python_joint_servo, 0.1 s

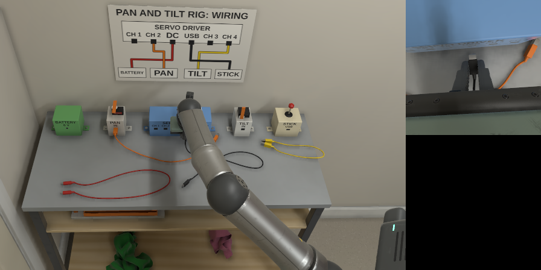R joints -22 49 -61 81 40 52 10, 671 -203 53, 26 -30 -92, -76 -65 0, 14. Torso joints 342. Camera 88 599 1154, 36 -57 -74, -80 -60 7
arm.servo_j([-0.376, 0.863, -1.063, 1.408, 0.694, 0.908, 0.168])
arm.gripper.move(0.014)
torso.move(0.342)

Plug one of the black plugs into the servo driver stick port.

arm.servo_j([-0.365, 0.867, -1.058, 1.396, 0.695, 0.913, 0.166])
arm.gripper.move(0.007)
